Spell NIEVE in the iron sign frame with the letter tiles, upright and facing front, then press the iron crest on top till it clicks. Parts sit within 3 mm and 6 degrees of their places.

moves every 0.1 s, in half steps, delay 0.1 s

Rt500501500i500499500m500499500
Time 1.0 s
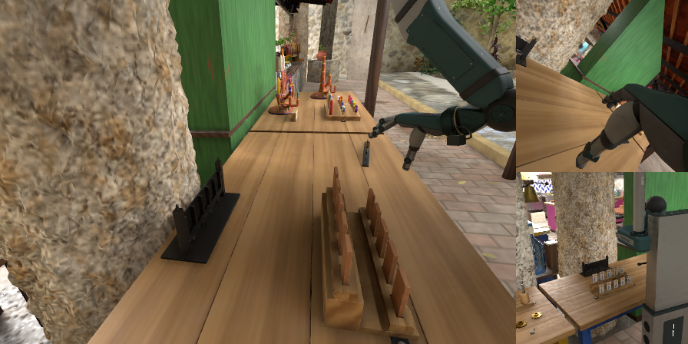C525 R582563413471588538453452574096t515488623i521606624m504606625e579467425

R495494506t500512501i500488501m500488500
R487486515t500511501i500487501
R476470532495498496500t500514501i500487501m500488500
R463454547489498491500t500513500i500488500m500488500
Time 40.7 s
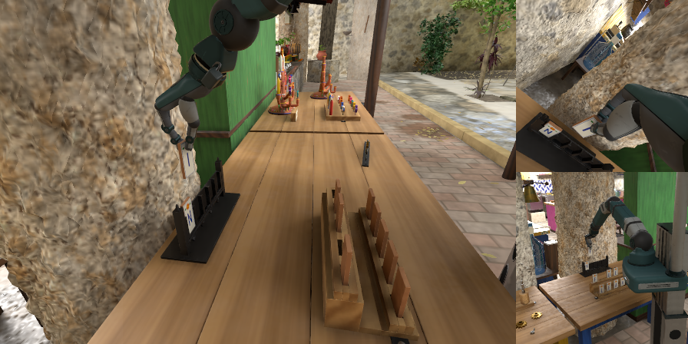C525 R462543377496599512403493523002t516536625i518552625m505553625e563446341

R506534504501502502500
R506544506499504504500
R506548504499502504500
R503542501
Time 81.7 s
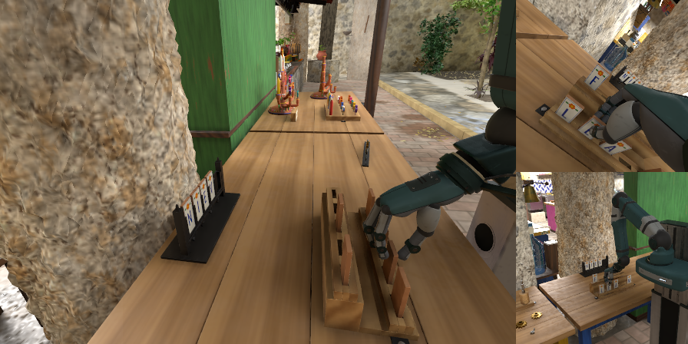C525 R552577336490599496402491519012t515532624i521558626m504559626e580440338

R500500500t500504500i500494500m500494500
Rt500504500i500494499m500494499
Rt500504500m500494499
Rt500505498m500499499
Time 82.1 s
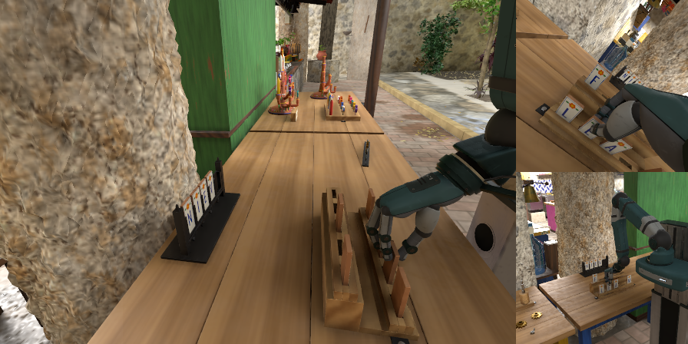C525 R552577336490599496402490519004t515534625i521553626m504553625e580440338

Rt501512496i499493497m500499498
Rt502516494i499490496m500497498
R500498500
R500490500502498500500i499489496m501495498
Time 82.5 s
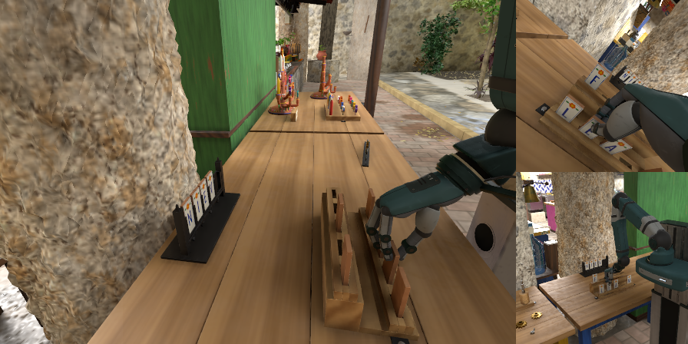C525 R552577336490599496402490519002t515536624i522553626m504554625e580440338

R500478500
R500462500
R500446500500500498500
R500426500
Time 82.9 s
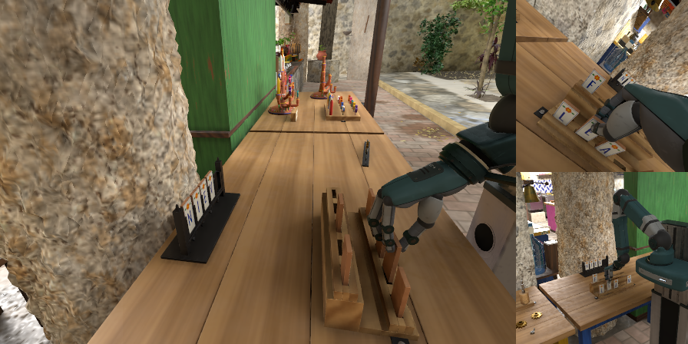C525 R552570336490599496402490518002t515536624i522552626m505554625e585432337

R500410498
R491400496500498500500
R476400490
R449420482500494500500
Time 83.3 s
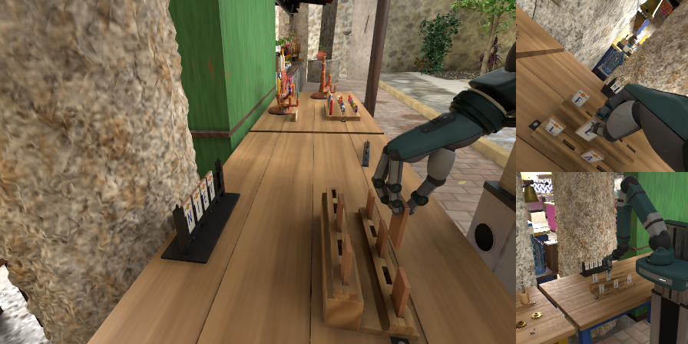C525 R550550335490599496402491516002t515536624i522552626m505554625e603414334

R421444471500490500500
R402470464500490500500
R396488463500490500500
R396500461500490500500
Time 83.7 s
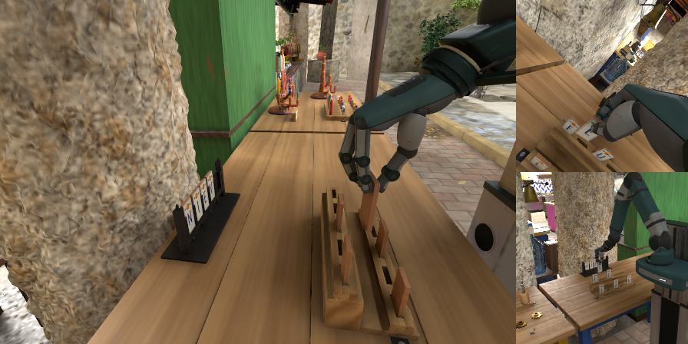C525 R531542329491599496401491510002t515536624i522552626m505554625e604413331

R396502461500492500500
R395500458500492500500
R394500460500492502500
R396500461500492502500
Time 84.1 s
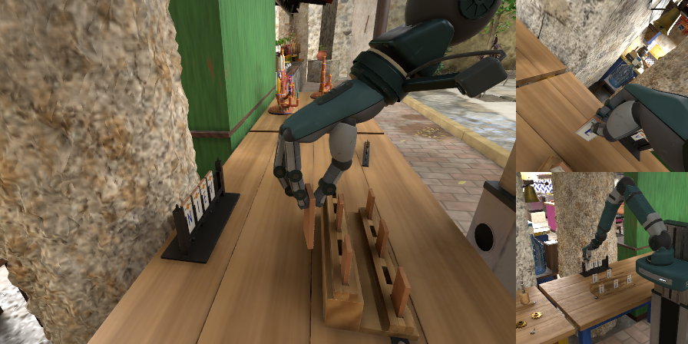C525 R509542321492600495400492503002t515536624i522552626m505554625e595421328

R396502461500494502500
R396502461500494502500
R396502461500494502500
R396500461500494502500
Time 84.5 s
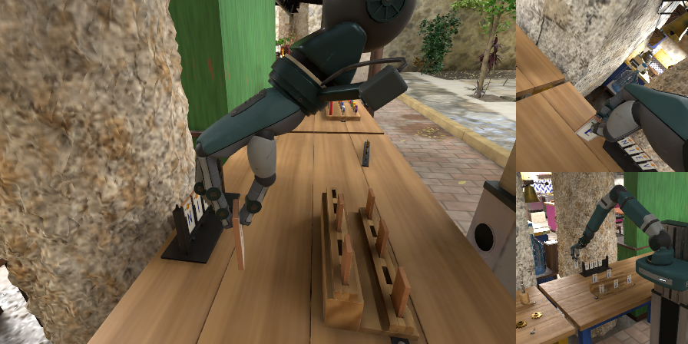C525 R487543313492600495400492499002t515536624i522552626m505554625e585432324

R396500461
R398502463500496502500
R403502466500496502500
R419502470
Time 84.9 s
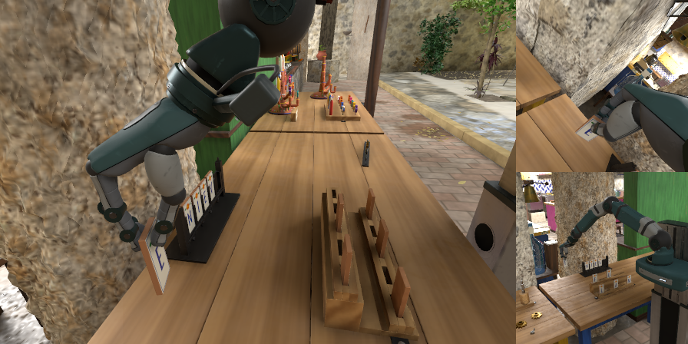C525 R466543305493600495400492495002t515536624i522552626m505554625e575448321

R436502476499498504500
R455500483
R469500491500498502500
R484500496
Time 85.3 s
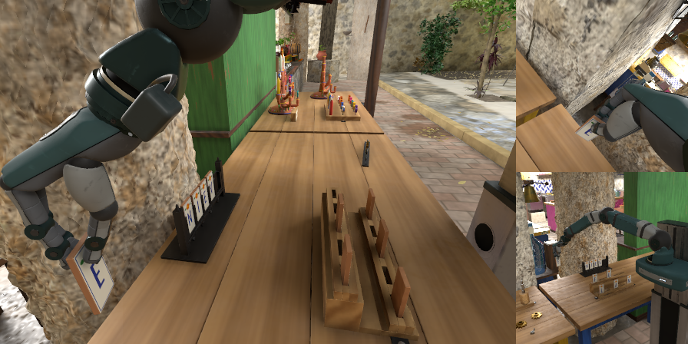C525 R456543301492600494401492494002t515536624i522552626m505554625e570461320

hold
R500500500500500502500
hold
hold
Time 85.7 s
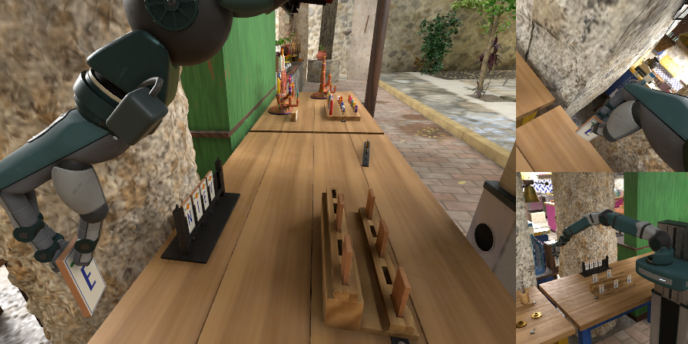C525 R455543301491599494401491494002t515536624i522552626m505554625e570462319

B497500498
B487500492
B474500483
B460501474
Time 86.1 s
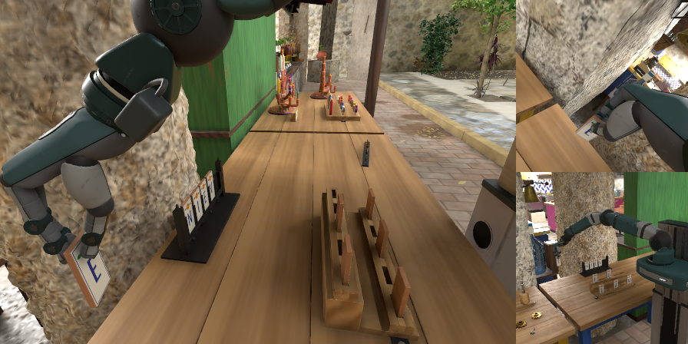C525 R455543310491599495401491496002t515536624i522552626m505554625e570462326

R501498506t503515495 B449502467
R501498504 B441502463
B437502462
B437502461
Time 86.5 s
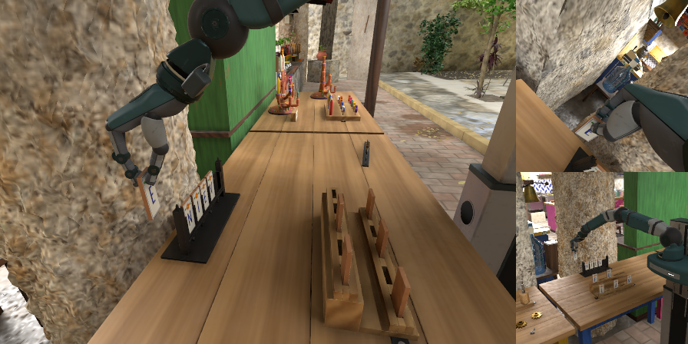C525 R457543355490599496401491507002t516536624i522552626m505554625e574462358

B439502462
B445502465
B454501471
B466501479
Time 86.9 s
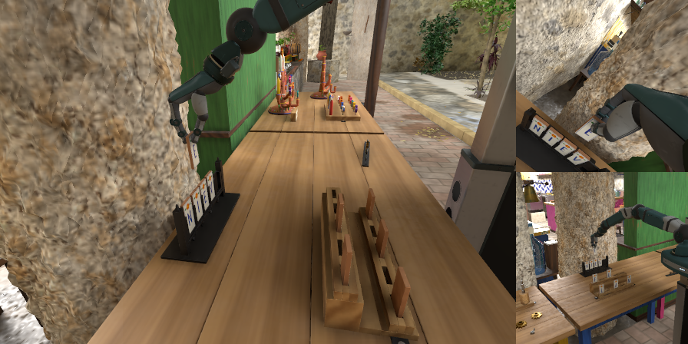C525 R464543398490599496402491517002t516536624i522552626m505554625e580462389

R498500494 B480500488
R498500494
hold
hold
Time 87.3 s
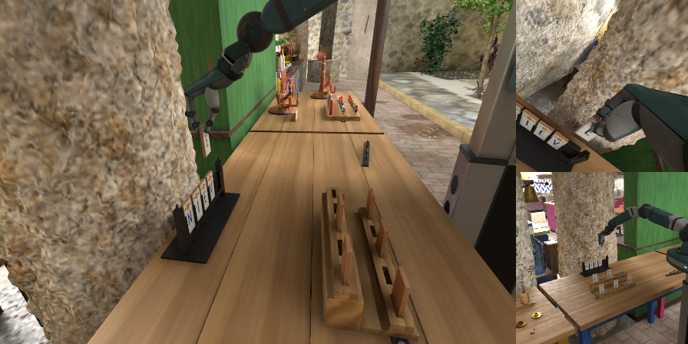C525 R466543405490599497402491519002t516536624i522552626m505554625e582462395

R502500504
hold
hold
hold
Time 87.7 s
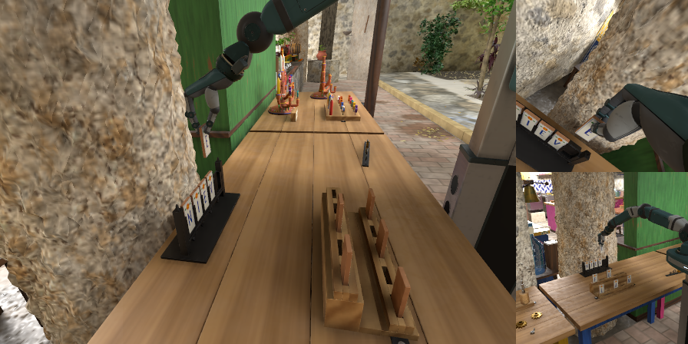C525 R466543406490599497402491519002t516536624i522552626m505554625e582462396

hold
hold
R504506504
R510516508500502500500
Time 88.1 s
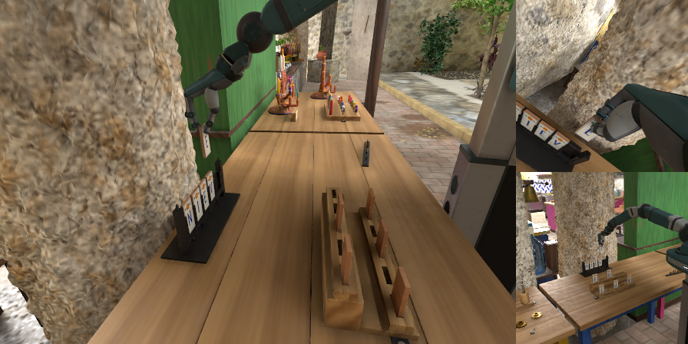C525 R466543406490599497402491519002t516536624i522552626m505554625e582462396

R514530514498506502500
R516542516496506502500
R512548512498504502500
R506544506
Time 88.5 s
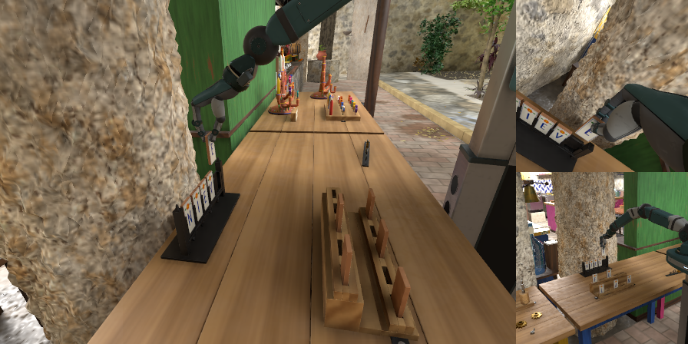C525 R469551409488599496403490522002t516536624i522552626m505554625e582463397

R502534502
R500522500
R500508500
hold
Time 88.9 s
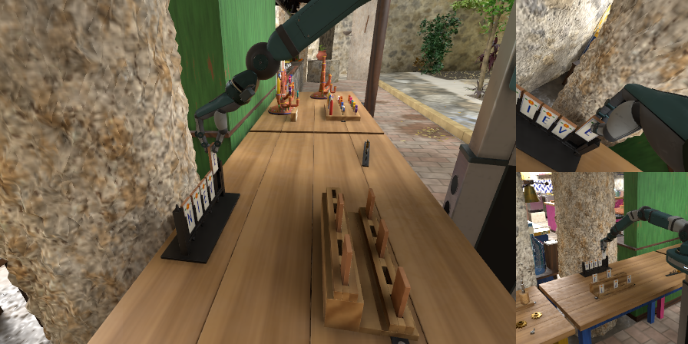C525 R469556409488599496403490522002t516536624i522552626m505554625e581466397

hold
hold
R500500500
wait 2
R502500500498502500500
R502504500
R500506500
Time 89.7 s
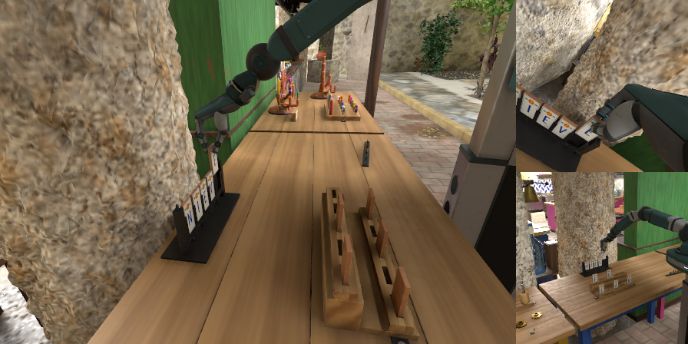C525 R469557409488599495403490523002t516536624i522552626m505554625e581466397

R500510498
R500510498
R500510500
R500510500
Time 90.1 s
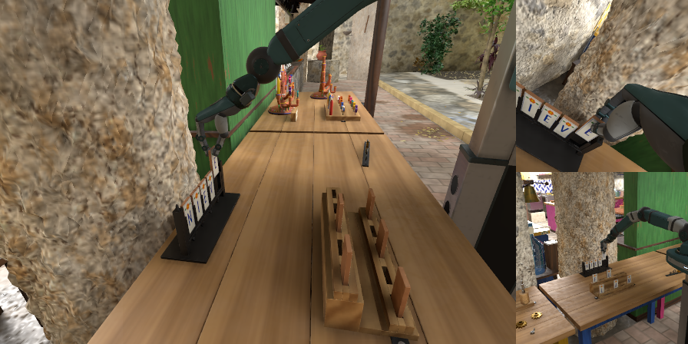C525 R469559409488599495403490523002t516536624i522552626m505554625e581468397

R500512500
R500512500
R500510500
R500510500
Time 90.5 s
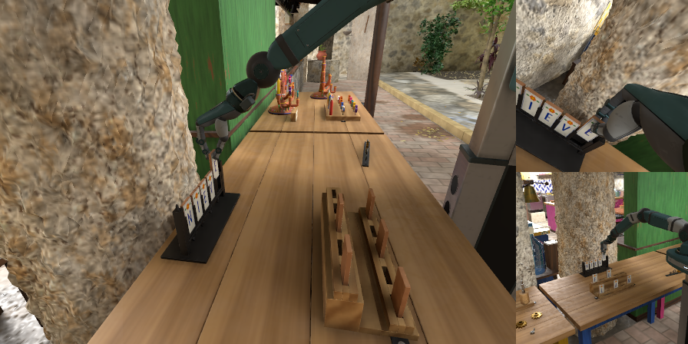C525 R469561409488599495403490523002t516536624i522552626m505554625e580470397

R500510500
R500510500m500496499
R500510500
R500510500
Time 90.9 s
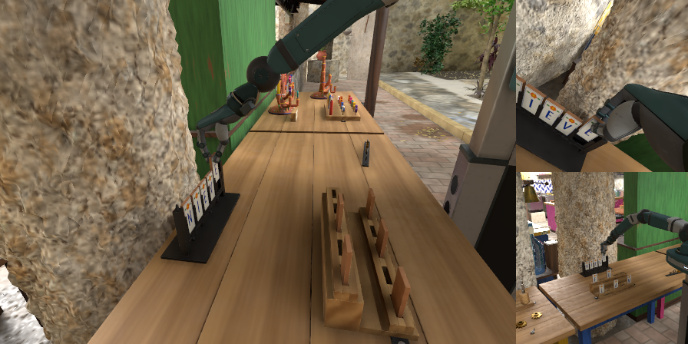C525 R469563409488599495403490523002t516536624i522552626m505554625e580471397

R500512500
R500512500
R500510500
R500510500
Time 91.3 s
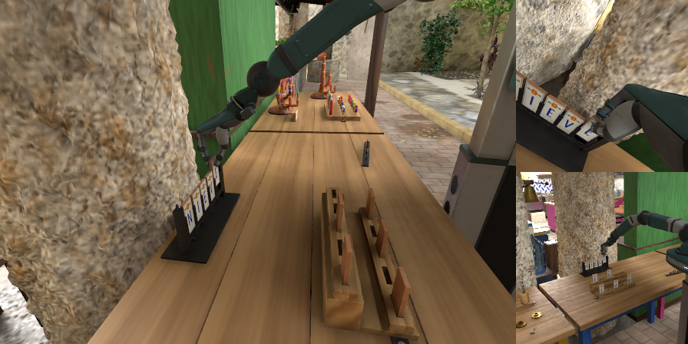C525 R469566409488599495403490523002t516536624i522552626m505554626e580473397

R502510500
R502512498
R500510498
R500510500
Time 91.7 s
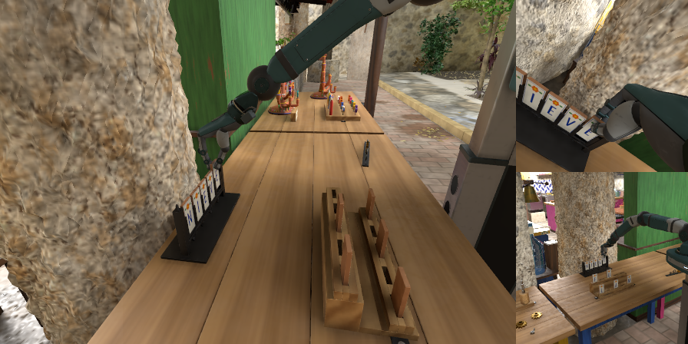C525 R469568409488599495403490523002t516536624i522552626m505554626e580475397

R500510500
R500512500
R500512500
R500508500
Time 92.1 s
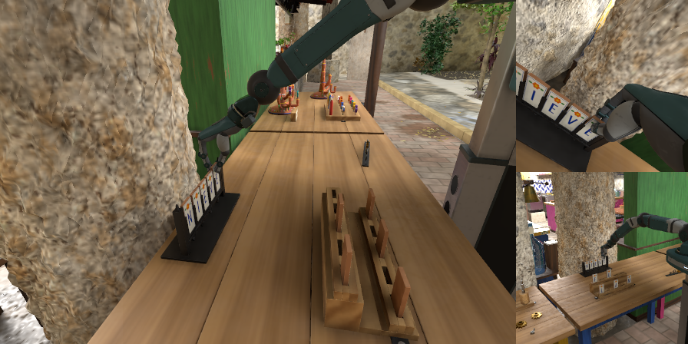C525 R469571409488599495403490523002t516536624i522552626m505554626e579477398

hold
hold
Rt502508498i499494498m500498499
Rt500499500i500499500m500499500
Rt500498500i500502500m500502500
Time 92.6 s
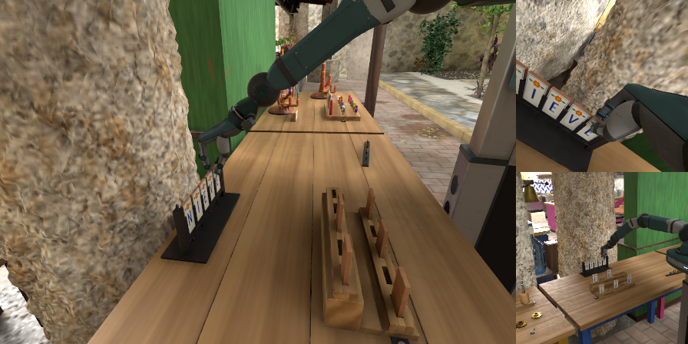C525 R469571409488599495403490523003t516535624i522553626m505554626e579478398

R502496500t500496500i500504500m500505500
R500486500t500490500i500515500m500514500
R500468500t500487500i500518499m500515500
R502444500t500493500i500513499m500510499
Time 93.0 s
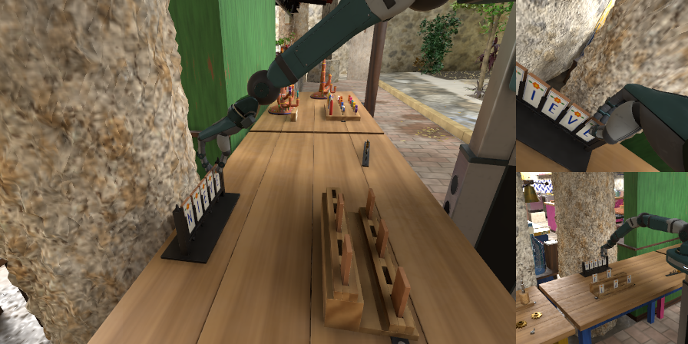C525 R469568409488599495403490523024t516526624i522565626m505566626e580475397

R508424500i500505499
R534422504500502500500
R566434509500504500500
R592462511500504500500
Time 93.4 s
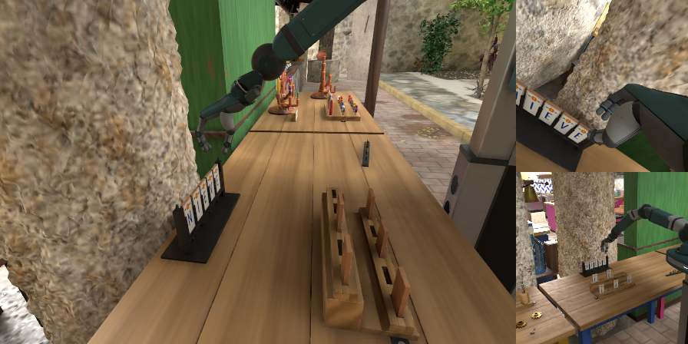C525 R476553410487599495404489525031t516524624i522570625m505569625e584456398

R604488513500504498500
R610502515502504498500
R610504515
R612504513502502496500
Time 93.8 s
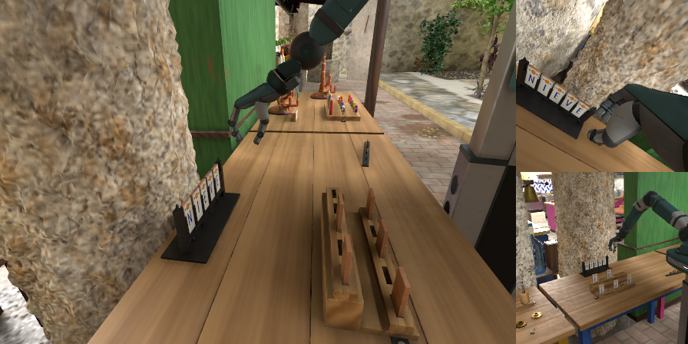C525 R498552412487599496404488527031t516524624i522570625m505569625e593439399

R612504514502502496500
R610504515504502496500
R610504515504502498500
R612504515504504498500
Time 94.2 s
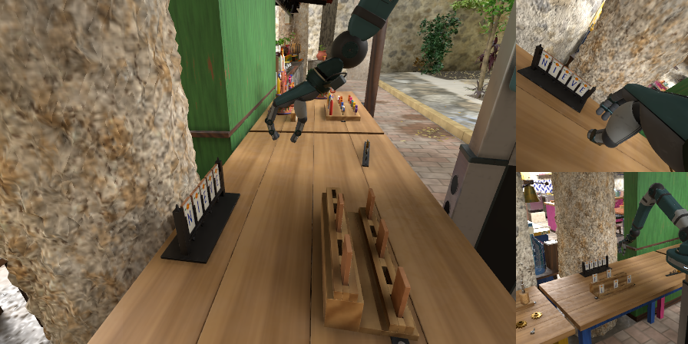C525 R521552415488599499405489528031t516524624i522570625m505569625e601428400

R612504514504504496500
R610502515504504496500
R608504515504506496500
R610506515504506496500
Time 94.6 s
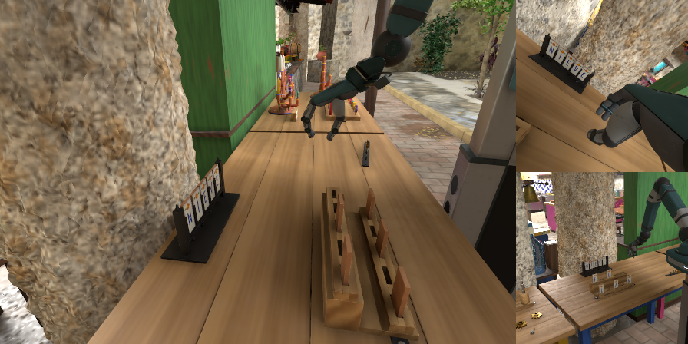C525 R544553418489599502406489531031t516524624i522570625m505569625e609421402

R610512515504508496500
R602530515502508498500
R588552513502508498500
R564574511502506498500
